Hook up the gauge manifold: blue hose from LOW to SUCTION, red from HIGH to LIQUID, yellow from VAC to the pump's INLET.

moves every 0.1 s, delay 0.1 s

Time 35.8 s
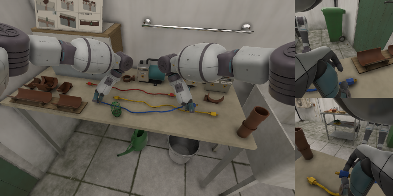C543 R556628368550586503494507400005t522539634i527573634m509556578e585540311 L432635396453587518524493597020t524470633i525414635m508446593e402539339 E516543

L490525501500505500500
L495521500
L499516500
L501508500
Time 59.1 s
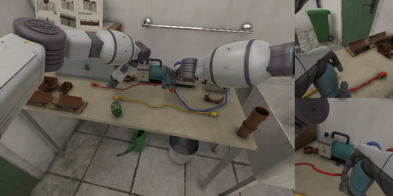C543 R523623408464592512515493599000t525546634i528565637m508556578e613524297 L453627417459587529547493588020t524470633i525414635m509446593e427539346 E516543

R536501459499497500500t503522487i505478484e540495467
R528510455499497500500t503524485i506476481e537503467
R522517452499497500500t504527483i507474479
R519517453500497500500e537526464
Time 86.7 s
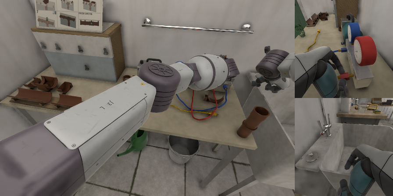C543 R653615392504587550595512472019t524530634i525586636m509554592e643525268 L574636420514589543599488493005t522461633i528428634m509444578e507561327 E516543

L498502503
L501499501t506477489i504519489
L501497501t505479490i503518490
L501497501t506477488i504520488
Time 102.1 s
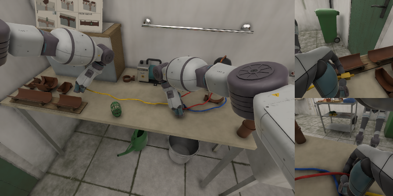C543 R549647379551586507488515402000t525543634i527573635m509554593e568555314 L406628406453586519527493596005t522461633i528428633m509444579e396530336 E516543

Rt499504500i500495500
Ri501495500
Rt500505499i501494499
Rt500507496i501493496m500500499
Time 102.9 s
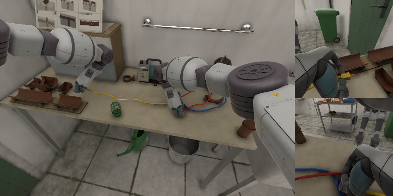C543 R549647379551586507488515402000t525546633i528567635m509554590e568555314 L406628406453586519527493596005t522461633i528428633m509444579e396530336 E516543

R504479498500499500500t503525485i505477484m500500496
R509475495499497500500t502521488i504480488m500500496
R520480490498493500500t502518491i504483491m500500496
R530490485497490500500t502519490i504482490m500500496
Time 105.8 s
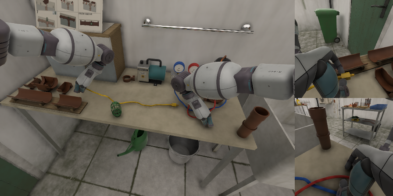C543 R578647365547587516518508402020t524530633i525587635m508555593e599545305 L406628406453586519527493596005t523461633i527428633m509444579e396530336 E516543

R500488500e501488500
R500481500
R500476500
R497476502500501500500
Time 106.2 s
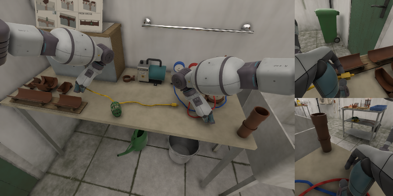C543 R578642365547586516518509402020t524530633i525586635m508555593e600541305 L406628406453586519527493596005t523461633i527428633m509444579e396530336 E516543

R485485508501502501500
R471495515502504502500
R460499521501505502500
R455498524501506501500
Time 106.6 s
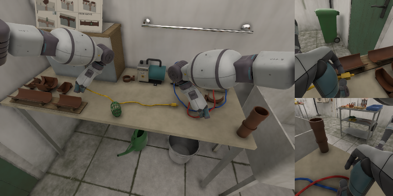C543 R571635369547587516515511402020t524530633i525586635m508555593e596538307 L406628406453586520527493596005t523461633i527428633m509444579e395530337 E516543

R452499524500506500500
R451499524499507500500
R451500524499507499500e438525513
R452499524499506498500e435533508
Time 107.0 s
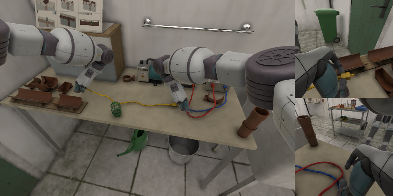C543 R549634380547588510503509400020t524530633i525586635m508555593e575545314 L406628406453586520527493596005t523461633i527428633m509444579e396530336 E516543

R456501519499505498500e433530504
R462501515499505498500e429517500
R471499511500503499500e437507498
R480501505500502499500e449507496
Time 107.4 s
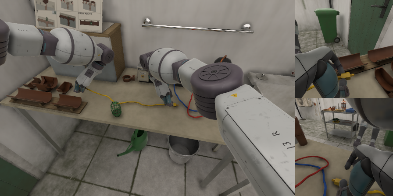C543 R531634387549587503495506400020t524530633i525586635m508555593e545556316 L406628406453586519527493596005t523461633i527428633m509444579e396530336 E516543

R486499504e454508494
R491499504501500499500e469507494
Re489502498
R500500501
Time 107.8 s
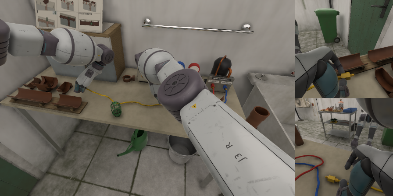C543 R526634389550587502493506400020t524530633i525586635m508555593e526560314 L406628406453586519527493596005t523461633i527428633m509444579e396530336 E516543

hold
R502501500
R508506500
R516511499500501500500
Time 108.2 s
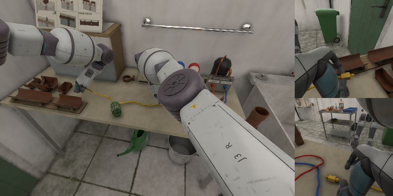C543 R526634389550586503494507400020t524530633i525586635m508555593e525560314 L406628406453586519527493596005t523461633i527428633m509444579e396530336 E516543

R522516499e525503502
R524519499e524508501
R518520499e511515498
R509518500501500500500e492518496
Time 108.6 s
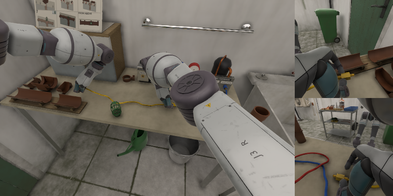C543 R535641388550586502493506400020t524530633i525586635m508555593e533562315 L406627406453586520527493596005t523461633i527428633m509444579e395530336 E516543

R501516501e472522489
R499512499e462524487
R499506497e472516491
R500503498e488506497
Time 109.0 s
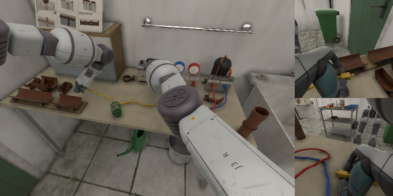C543 R537647388550587502492507401019t524530633i526585634m508555593e525571311 L406628406453586519527493596005t523461633i527428633m509444579e396530336 E516543

Re497502500
Ri500502501m501500500
hold
Ri499503502
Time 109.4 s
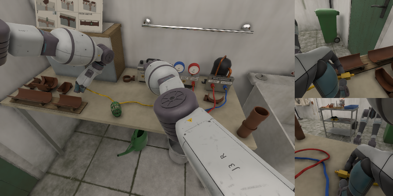C543 R537648388550587502493507401019t524530634i526585634m509555593e522572310 L406628406453586520527493596005t523461633i527428633m509444579e396530337 E516543

hold
Rt500501500i499501502
Rt500505500i500497501
Ri500496501
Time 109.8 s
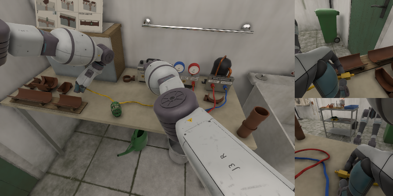C543 R537647388550587502493507401018t524531634i525584634m509555593e522572310 L406628406453586520527493596005t523461633i527428633m509444579e396530337 E516543

Rt500505500i500496501
Ri501496501
Ri501496501m499500500
Rt500501500i501495501
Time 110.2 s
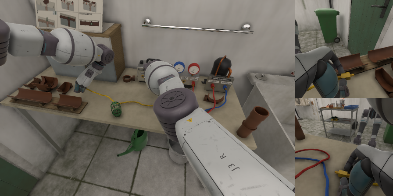C543 R537648388550587502493507401011t524536634i526580635m509555593e522572310 L406628406453586520527493596005t523461633i527428633m509444579e396530337 E516543

Rt500502499i500495500
Rt500503499i500495500
Ri500497499
R500502501t501513495i502487494m500500497
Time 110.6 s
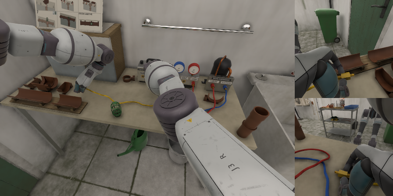C543 R537648388550587502493507401008t524537633i527576635m508554593e522573310 L406628406453586520527493596005t523461633i527428633m509444579e396530337 E516543

Rt503523489i504478488m501500496 Lt505474486
Rt503526486i505476485
R500499501t504526486i505477486m500500496
R499496502i504478487m500500496e523489508
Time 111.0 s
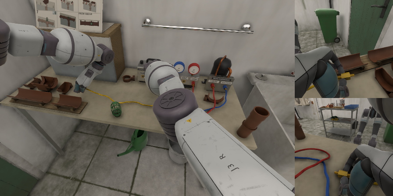C543 R537648388550587503493507401004t523539633i528572633m509555589e522573310 L406628406453586519527493596005t522461633i527428633m509444579e396530336 E516543

R499490502t504525487i504479489m500500496e541479514
R502484501t504522489i504482491m500500496e543477513
R501479500t504523488m500500496e533479509
R500476500t505525486i504479488m500500496e524479507
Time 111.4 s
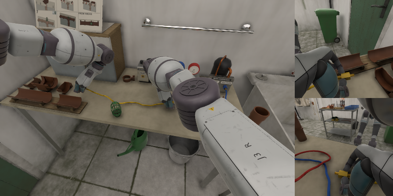C543 R537643389551586503493508401004t522539633i527572634m509555584e534566314 L406628406453586519527493596005t522461633i527428633m509444579e395530336 E516543

R499483500m500500496
R500494499
Rt505522489i503481490m500501497
Rt505518491i502485492m500501497
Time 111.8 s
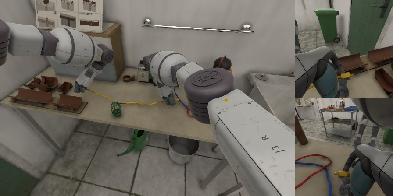C543 R537637389550586503493508401004t521539633i528572634m509555580e541560316 L406628406453586519527493596005t522461633i527428633m509444579e396530337 E516543

Rt505514494i501488495m500501497
Rt504512495i500490496
Rt505512494m500501500
hold
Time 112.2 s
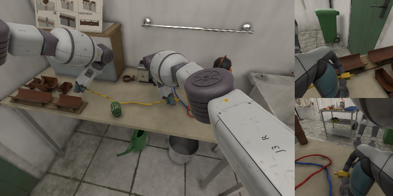C543 R537637389550586503493507401005t522539634i528572634m509556577e541560315 L406628406453586519527493596005t522461633i527428633m509444579e396530336 E516543

Rm500500502
hold
hold
R502491503501498501500 L507489505500502499500
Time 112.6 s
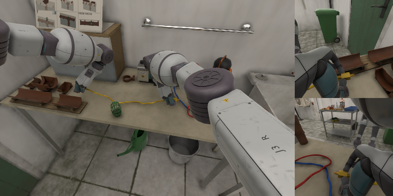C543 R537638389550586503493507401006t523538634i527572634m509556578e541560315 L406628406453586519527493596005t522461633i527428633m509444579e396530336 E516543

R504481507503496502500e522486504 L515477510501503498500
R508471510504494502500t503515493i502489495e529480503 L522466514503505498500
R509467511505492502500t503514493e531480502 L526463516503506498500
R509462512506491502500t503515493 L529460517503508497500
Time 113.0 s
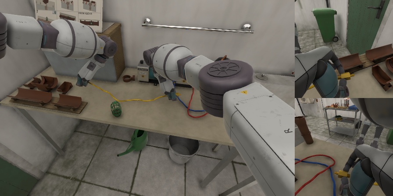C543 R538630391548587508498511401006t523538634i527572634m509556578e549555316 L412619410456587523531491595005t522461633i527428633m509444579e397525336 E516543

R510460513506490503500 L531460517503510497500
R511459511506487503500 L534463514504512496500
R511459509506485502500t504517492i503487493 L537467511504514496500
R511465506505484501500t504520490i503484492 L536476506504516496500
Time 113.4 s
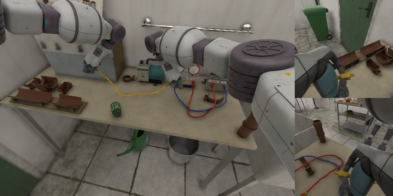C543 R543611398542587526517521404006t522538634i527572634m509556578e563542316 L428601418466587535546483587005t522461633i527428633m509444579e402517337 E516543

R511473504503484501500t504522488i503482490 L534486503504518496500
R510483503501484500500t505525487i503480489 L530494501504519495500e496488496
R507489502500485499500t506527485i505478487 L528498500503519495500
R506496501500485499500t506525487i502480488 L527501499502518496500
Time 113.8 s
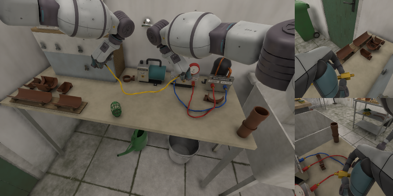C543 R546601400534586538536525410004t521539633i529572634m509556578e575531314 L441596419480587546564476573005t522461633i527428633m509444579e402511336 E516543

R507500502499485499500i503479488 L526505499502518496500
R507506502498485499500t507526486i505478487 L526507499502519496500
R507509501498485499500 L525510498502519496500
R505513500498485499500t507525487i504480488 L525514497501519496500
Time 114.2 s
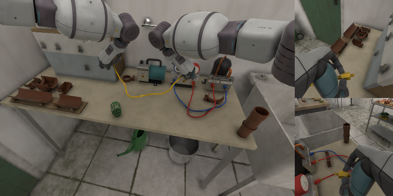C543 R549601401526586544556523421004t521539633i528572634m509556578e582528312 L454597419498586552580470552005t522461633i527428633m509444579e400510335 E516543

R505515500498485499500 L526517497501519497500
R505520500498485499500 L527522496501519497500e500504501
R505523500498485500500 L528528495501519496500
R505528499498485500500t506522489i504482490m500500499 L529534495501519496500
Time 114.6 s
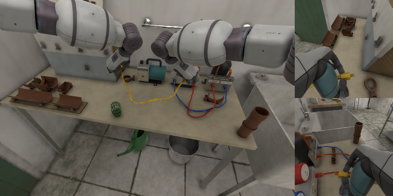C543 R551609401516587547575520437005t522539633i527572634m509556578e587529310 L468606417519584550590465524005t522461633i527428633m509444579e399512335 E516543

R505531499498484500500t505520490i503484491 L529538495500518497500
R503532499498485500500t505518492i503486493 L528539495500517497500
R504530500499487500500t505520490i502484491 L526537496500515497500
R502524500500490500500t507522488i499482489m500500501 L520530496500512498500e507514505
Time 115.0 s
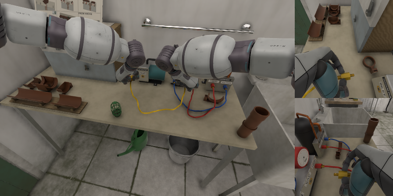C543 R552621401507588546586518453004t521539633i532571634m509556578e593533308 L479620415533583544592461503005t522461633i527428633m509444579e400519337 E516543

R501518500500493500500t507525486i500480487 L514522497500508498500e507509504
R501509499t507526486i499479487 L508511498500504499500
R500502499500499500500t507523488i502481489
Rt506519491i502484492m500501498 L499500500
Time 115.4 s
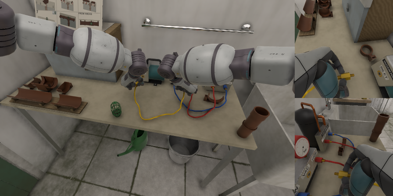C543 R553629401502588547591518462004t521539633i528572634m509556578e595536307 L486630414541582539591460491005t522461633i527428633m509444579e403523339 E516543

R500499500t506515493i502488494m500501497
Rt505512495i502491496m500500498
Rt504513494m500499500
hold
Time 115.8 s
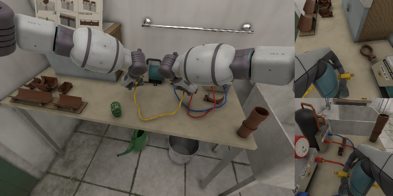C543 R553629401502588547591518462006t523538634i528572634m509557576e595536307 L486630414541582540591460491005t522461633i527428633m509444579e403523339 E516543

R500499500
Rt503513494i501490495m500500502
hold
hold
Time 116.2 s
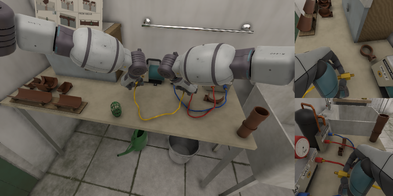C543 R553629401502588547591518462005t524538634i527572634m509556578e595536307 L486630414541582540591460491005t522461633i527428633m509444579e403523339 E516543

Lt506474487i505522486
R501501504500499500500 L502501504
R503506512499497500500 L505505514
R504510520499495500500 L508510522500499500500
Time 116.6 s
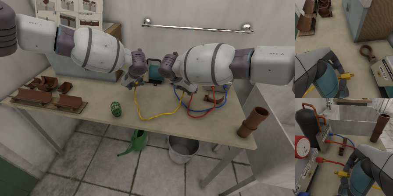C543 R553629402502588547591518463005t524538634i527573634m509556578e595536307 L486630415541582540591460491005t522461633i527428633m509444579e404524339 E516543

R505513525499494501500t503514494i502489495 L510513527
R505512524499494501500t503517492i502486493 L510512526501499500500
R504509518500495500500t503520490i503484491 L508508520501499500500
R502505512501497500500t504522489i504482490 L505504513501499500500e513504504
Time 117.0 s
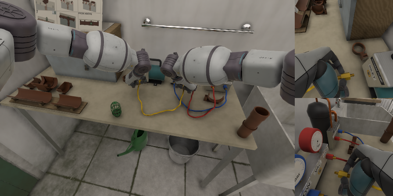C543 R555634412497589545594518471005t523538634i527572634m509556578e591540308 L491635426540582540591460492005t522461633i527428633m509444579e412528342 E516543

R501502505501498500500t505524487i505480488 L502501506e507501502
Rt505522489i504482490 Le503500501
Rt504518492i503486493m500500498
Rt503514494i502489495
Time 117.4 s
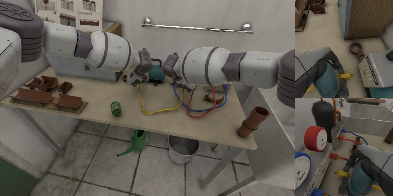C543 R555635414496589545595518473005t523539633i527572634m509556578e590542309 L492636429540582541591460493005t522461634i527428633m509444579e416530343 E516543

Rt503512495i502490496m500500499
hold
hold
hold
R501500506500501500500 L501500506
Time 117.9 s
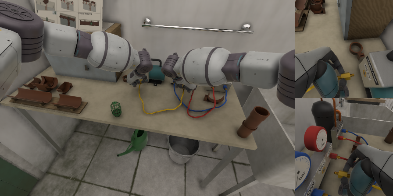C543 R555635414496589545595518473005t523538634i528572634m509556577e590542309 L492636428540582541591460493005t522461634i527428633m509444579e416530343 E516543

R502500513 L502500512
R502500515501501500500 L502501514
R502499513t503513494m500500501 L502500512
R502498510 L503498510
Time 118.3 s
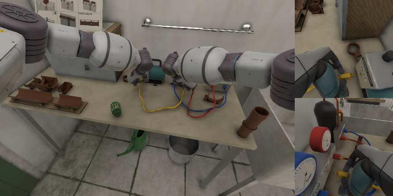C543 R556636418496589546594518472005t523538634i528572634m509556577e587543310 L492636432540582541591460493005t522461634i527428633m509444579e418531344 E516543

R501498509 L503497509
R501498507 L502498507
R501499506 L501499506
R500500504 L501500504
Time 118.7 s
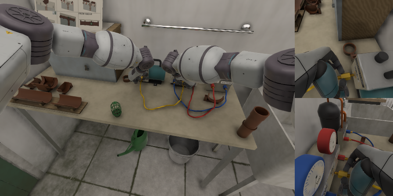C543 R557635423496589546594518472005t523538634i528572634m509556578e584544311 L493635436540582541591459493005t522461634i527428633m509444579e420532344 E516543

R500501502 L501501502
R502502501t503514493i502489494 L500502502
R503504501t503517492i502486493 L498504503
R502505502t504519490i503484491 L499505503
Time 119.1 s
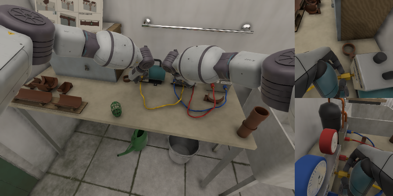C543 R557635424496588546594518472005t523538634i528572634m509556578e583545312 L494636437540582541591459493005t522461633i527428633m509444579e421532345 E516543

R501505502t504522489i503482490 L501505502
R501505500 L501505501
R502503500 L498504501
R501503500t505524488i502480489 L499503501
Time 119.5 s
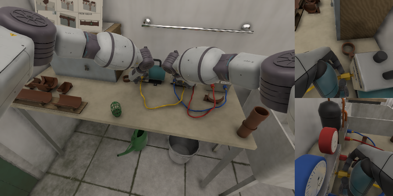C543 R558636424497588547594518472005t523539633i529572633m509556578e583546312 L493637438540582541591459492005t522461633i527428633m509444579e421533345 E516543

R500501501t506526486i503478487 L500501501
R499500501 L500500501
R499499502 L500499502
Rt505523489i503481489
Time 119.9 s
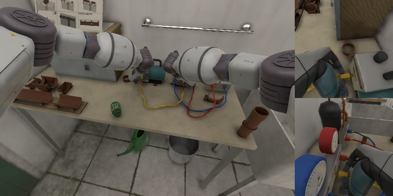C543 R558636424497588547594518472004t522539633i528572634m509556578e583546312 L493637438540582541591459492005t521461633i527428633m509444579e421533345 E516543

Rt505519491i503484491m500501498
Rt504515494i501487494
Rt504514494i502488494m500500499
Rt504512495i502490496
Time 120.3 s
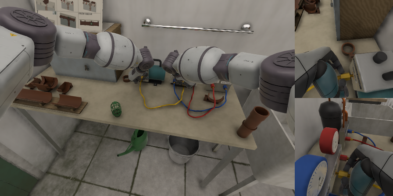C543 R557636424497588547594518472005t522539633i527572634m509557577e583546312 L493637438540582541591459492005t521461633i527428633m509444579e421533345 E516543

Rt504515493i502488494m500499502
R500500502503501499500t504514494i502489495 L501500501500500500500
R499500504505501498500t504517492i503487493 L501500502501500500500
R500500507t504519491i503484492 L501499503
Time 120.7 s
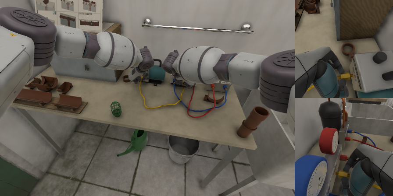C543 R557636424497588548594518472005t523538634i527572634m509556578e583546312 L493637438540582541591459492005t522461633i527428633m509444579e422533345 E516543

R500500509t505522489i504482489 L502499504
R500501509501500500500t505524488i503480488 L503499506
R500500510t506526486i505478486 L503500508
R500500512 L504501510500500500500
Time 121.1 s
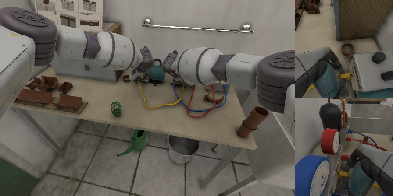C543 R558636426499586550594518472005t522539633i527572634m509556578e581547312 L494637439540581542591460492005t522461633i527428633m509444579e422534345 E516543

R501500514t506526486 L504500511
R501501514t506525486 L505500512
R501501514 L506501514t506474486i505522488
L506502513
